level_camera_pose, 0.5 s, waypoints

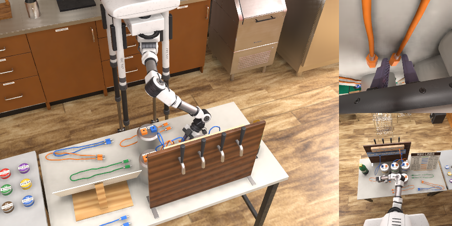R 99 1693 1410, -54 74 -40, 59 -1 -81, 26. Base. Camera 2450, 1 71 71, 100 -1 0
R525923602446574460559499419026 B500500500

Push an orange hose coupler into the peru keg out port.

R525916603447575460558497419000
